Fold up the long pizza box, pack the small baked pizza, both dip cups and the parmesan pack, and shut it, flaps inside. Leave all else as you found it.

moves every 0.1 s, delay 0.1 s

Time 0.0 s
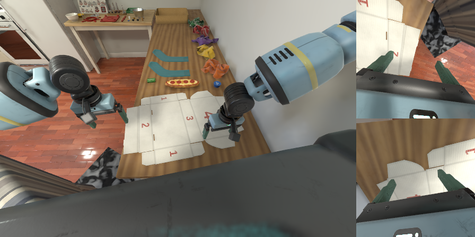C554 R543616309499600501402499481110e595505299 L435599311500600499402500481110e377552261 E489554

hold
E508491
E524471
E541452
E545447
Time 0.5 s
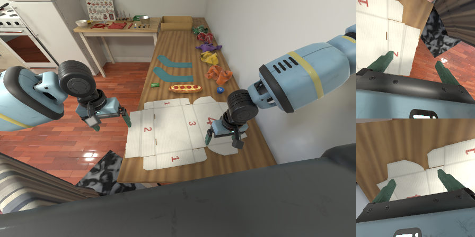C549 R549619304499600501401499489110e600507290 L441602314500600499401500489110e380554269 E494549

E532462
hold
hold
hold
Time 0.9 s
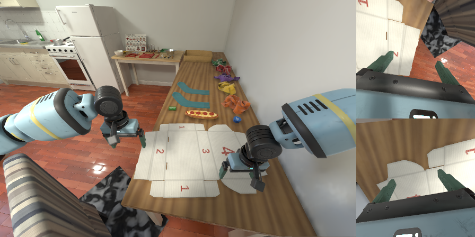C541 R557622297499600501400499500110e607510277 L451605319500600499400500500110e385557281 E500541

hold
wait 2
B500500502
B502502512
B505506530
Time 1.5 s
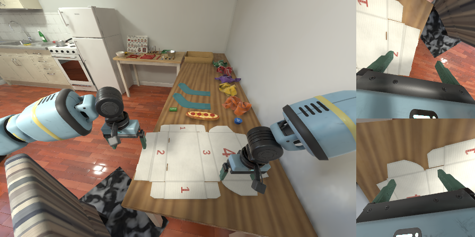C541 R557622297499600501400499500110e607511277 L451605319500600499400500500110e385557281 E500541

B508509546
B509510554
B509510552
B507508541
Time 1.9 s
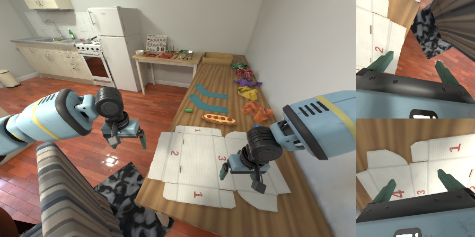C541 R557622297500600501400500500110e609510274 L451605319500600499400500500110e388557282 E500541

B503504522
hold
hold
hold
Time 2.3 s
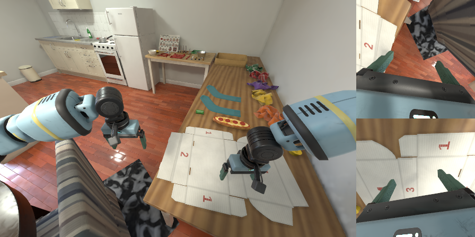C541 R557622297499600501400499500110e607511277 L451605319500600499400500500110e385557281 E500541

hold
hold
hold
hold
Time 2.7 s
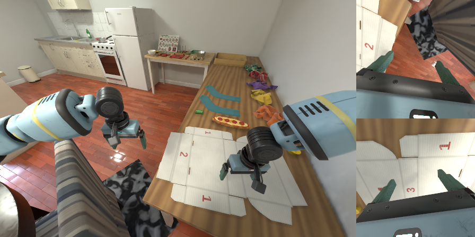C541 R557622297499600501400499500110e607511277 L451605319500600499400500500110e385557281 E500541

R500499500 L500498500
R500491501501500500500e500492497 L500491501501500500500e503504498
R500481502e499481493 L500480501502500500500e506504494
R500473502502500500500e499476490 L500472500e509498491
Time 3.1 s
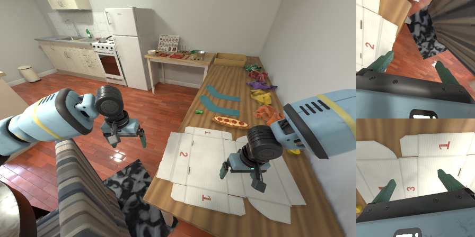C541 R557620300499600502400499500110e607510277 L451603321500600501400500500110e386561282 E500541

R500475500e499478489 L500474499e511494490
R500481499e499483490 L500481500e512494489
R500490499498500500500e498491494 L500491500499500500500e512499489
R500500498497500500500 L500503499498500500500e510510493
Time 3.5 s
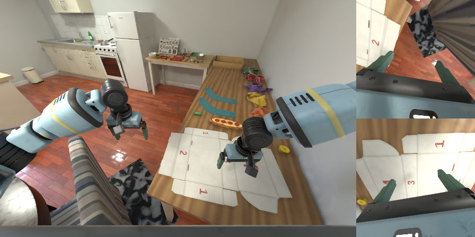C541 R557622309499600503400499500110e607513283 L451604331500600501400500500110e390569288 E500541

R500505498 L500507499e506512498
hold
hold
hold
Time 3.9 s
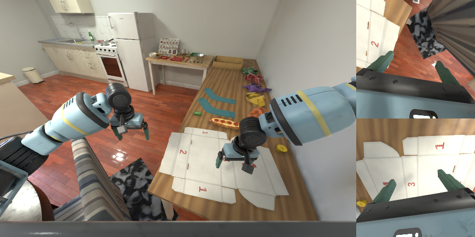C541 R557624311500600501400500500110e606515285 L451607332500600499400500500110e393574288 E500541

hold
B500500507
B502500520
B503501536
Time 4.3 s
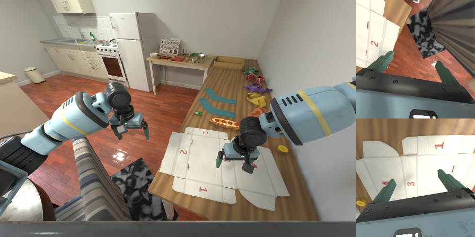C541 R557624311499600501400499500110e606515284 L451607332500600499400500500110e393573289 E500541

B504501550
L499500501 B505501561
B505501568
B505501571
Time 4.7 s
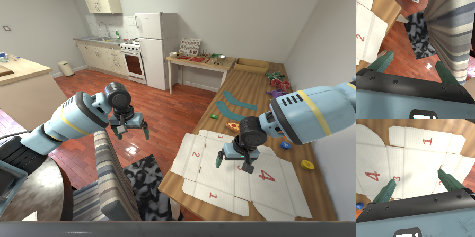C541 R557624311500600501400500500110e608515282 L451607332500600499400500500110e394573291 E500541

B505501570
B505501566
B505501558
B504501547
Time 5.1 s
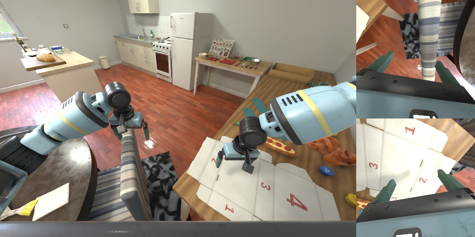C541 R557624311500600501400500500110e606515285 L451607332500600499400500500110e393573288 E500541

B503501534
B501500518
hold
hold
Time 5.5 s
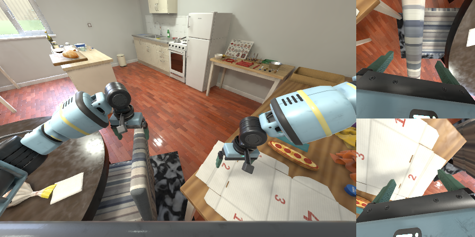C541 R558624311500600501400500500110e606515285 L452607332500600499400500500110e393573288 E500541

hold
hold
hold
L500500500
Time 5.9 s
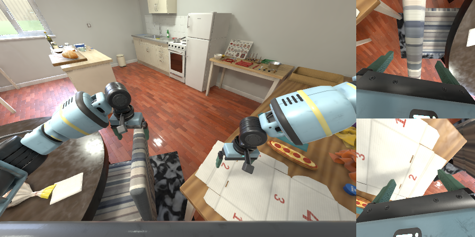C541 R557624311500600501400500500110e606515285 L451607332500600499400500500110e393573288 E500541

R503499501
R507497503501500499500
R512495505502501499500
R516494507503501499500e512498490
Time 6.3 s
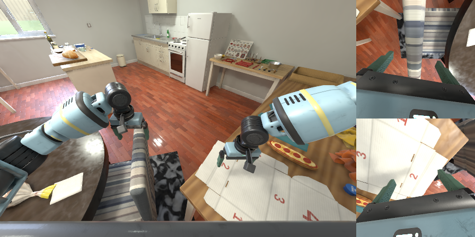C541 R559623312500600502400500500110e607514284 L451607332500600499400500500110e392573288 E500541

R520492508504501498500e516498487
R525490509505501498500e518499484
R529490509505502498500e521500481
R532488510506502497500e521500479
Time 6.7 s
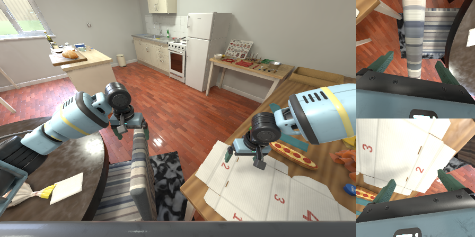C541 R571619316503600509400503503110e616513276 L451607332500600499400500500110e393573288 E500541

R535487509506502496500e525502475
R537487507506502497500
R539488505507503497500e526504469
R540489503507503497500e526509468
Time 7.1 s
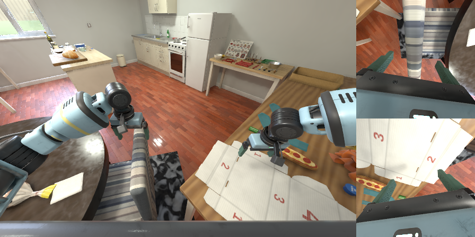C541 R585614319507598517400506506110e624514268 L451607333500600499400500500110e393573288 E500541

R539490501506503497500e527514466
R537492500506503497500e526518466
R535494498506503497500e523522465 Le500498500
R533499496506502498500e521527464
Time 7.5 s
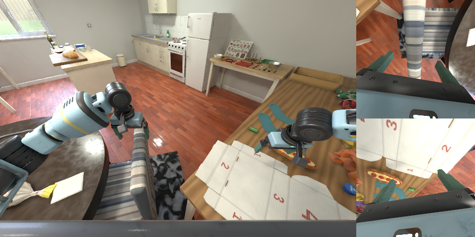C541 R602610320512596526401510511110e635520254 L451607333500600500400500500110e393573289 E500541

R529501495506502498500e518532465
R523502495506502499500e515536468
R518507495505502499500e514540473
R514508497505501500500
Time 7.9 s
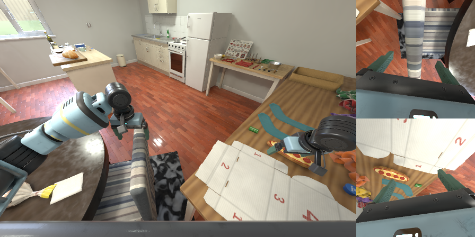C541 R613611317515593533402510515110e644534238 L451607333500600499400500500110e392573288 E500541

R508511498504500500500
R502510500505500501500e501545484
R496511502505499501500e498551486
R491512504504498501500e495551491
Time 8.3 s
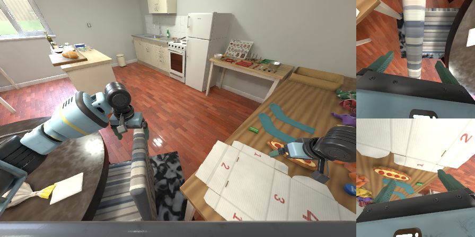C541 R616616316514590540402508516110e646558227 L451607332500600499400500500110e392573288 E500541

R485511507504498501500e492546498
R481510509504498502500e488547502
R479507511505497502500e486544504
R477506512505496502500e484540507
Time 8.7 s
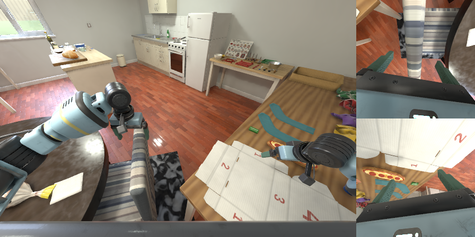C541 R608620319510588546401504512110e641578227 L451607332500600499400500500110e392573288 E500541

R475504513504496501500e482537510
R474501513504497501500e481533513
R473499513504497501500e482529513
R474499512504496501500e482526513
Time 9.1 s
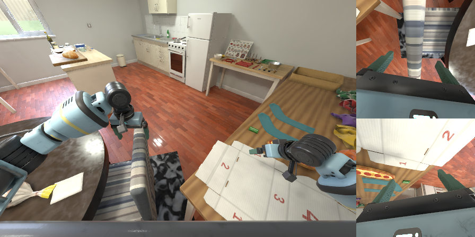C541 R599621325506586551400502508110e635590231 L451607333500600499400500500110e392573288 E500541

R476495512504496501500e482522513
R478496509503497501500e484519512
R480495509503497501500e486515511
R483496507503497501500e488512509
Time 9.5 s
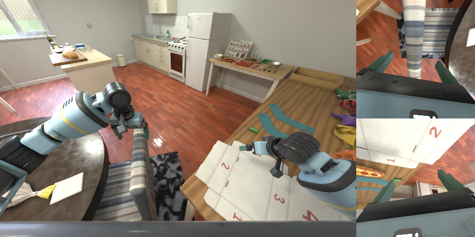C541 R587620329502583556400501502110e626601238 L451607332500600499400500500110e392573288 E500541

R486495506e490509508
R490498504501499500500e492507506
R494498503501499500500
hold
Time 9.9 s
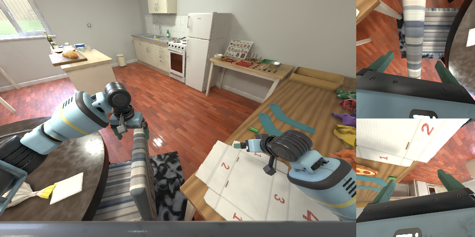C541 R583618332500581558400500500110e623604241 L451607332500600499400500500110e392573288 E500541

hold
R500500500
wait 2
Re493508499
R500499500e482519499
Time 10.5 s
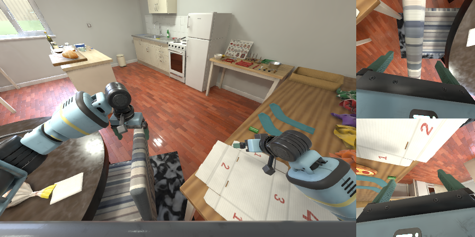C541 R583618332500581559400500500110e622606241 L451607332500600499400500500110e392573288 E500541

Re474524499
Re471524499
R500500501e469523500
Re468522501
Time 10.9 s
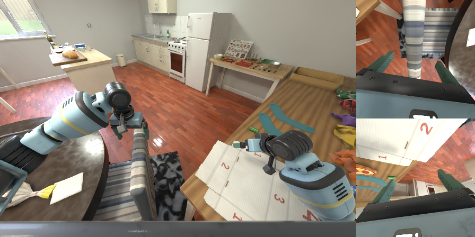C541 R582618332500581559400500499110e613614241 L451607332500600500400500500110e392573288 E500541

Re467520501
Re466518502
R500499500e465516503
Re465514504
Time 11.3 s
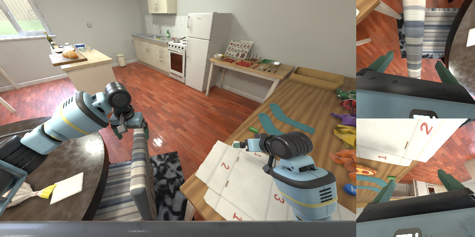C541 R582618332499581558400500499110e595624242 L451607332500600499400500500110e392573288 E500541

Re472510504
hold
hold
hold
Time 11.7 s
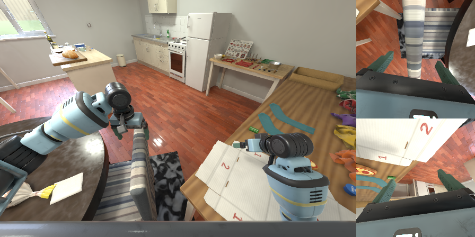C541 R582618332500581558400500499110e588626243 L451607332500600499400500500110e392573288 E500541

hold
R500500500
B500500498
B500500491
B500500480
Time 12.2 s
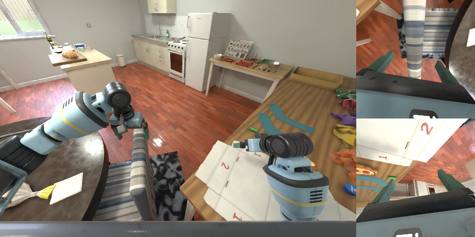C541 R582618332500581558400500499110e588626243 L451607332500600499400500500110e392573288 E500541

B500500468
B500499457
B501499448
B501499441
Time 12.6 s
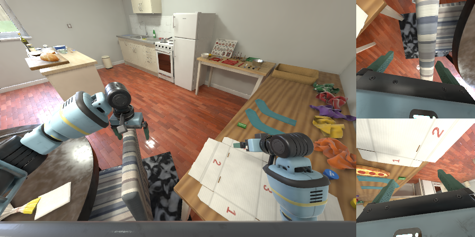C541 R583618332500581558400500499110e588626245 L452607332500600499400500500110e391573286 E500541

B501500433
B501500427
B501499424
B500499422
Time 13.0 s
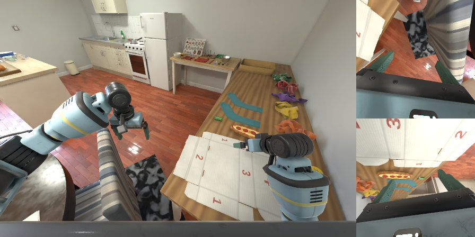C541 R583618332500581558400500499110e588626243 L452607332500600499400500500110e393573288 E500541

B500499421
B501499423
B501499426
B501500430
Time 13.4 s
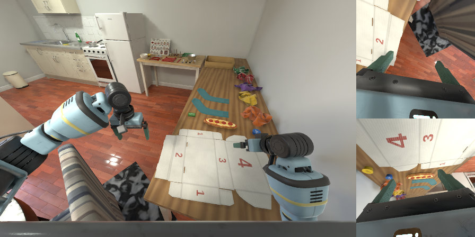C541 R582618332500581559400500499110e588626243 L451607332500600499400500500110e392573288 E500541

B501500436
B501499443
B500499452
B500500462
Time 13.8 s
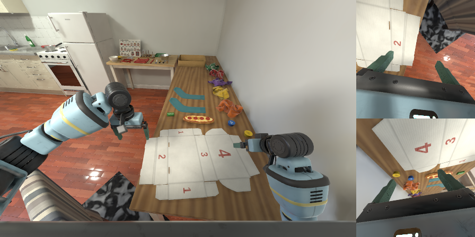C541 R582618332500581558400500499110e588626243 L451607332500600499400500500110e392573288 E500541

B500500473
B500500484
hold
hold
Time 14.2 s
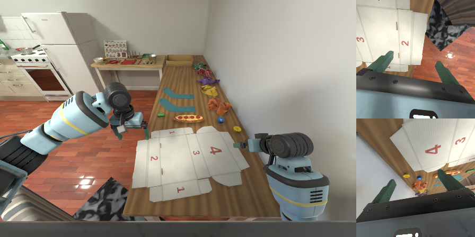C541 R582618332500581558400500499110e588626243 L451607332500600499400500500110e392573288 E500541

hold
hold
hold
R488516515495498499495 L518517507501516497496e506498505
R475533530491496499490 L536534514502531494492e516504509
